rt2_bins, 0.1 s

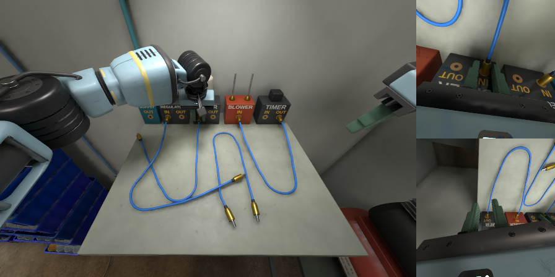R 445 -326 191, 27 8 -96, -31 95 0, 25. L 663 36 47, 27 -1 -96, 1 100 -1, 25. Base. Head 0 45. Camera 217 0 381, 70 0 -71, 0 -100 0

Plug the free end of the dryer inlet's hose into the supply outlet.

0 128 128 128 128 128 128 196 124 129 133 128 130 130 196 128 128 128 128 128
